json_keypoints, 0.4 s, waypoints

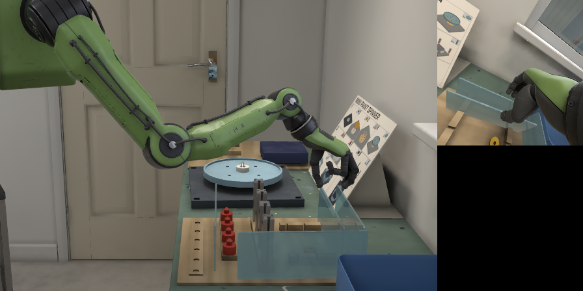R 631 -372 173, 9 -1 -100, 81 -58 8, 42, tips 15 18 125, 24 75 126, 6 75 126, -10 40 66. Base. Camera -252 -1415 627, 47 84 -27, 88 -48 1
{"arm": {"points": [619.9, -370.3, 292.9, 605.8, -353.9, 170.9, 655.7, -390.0, 175.9], "thumb": [14.9, 18.2, 124.7], "index": [23.6, 75.1, 125.7], "middle": [6.4, 75.0, 125.6], "ring": [-9.8, 40.2, 66.1]}, "base": [0.0, 0.0, 0.000]}

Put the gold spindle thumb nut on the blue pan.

{"arm": {"points": [620.2, -370.4, 292.8, 605.6, -353.9, 170.8, 656.0, -389.8, 175.7], "thumb": [15.0, 17.9, 124.7], "middle": [6.4, 75.1, 125.6], "ring": [-9.8, 40.2, 66.2]}, "base": [0.0, 0.0, -0.058]}
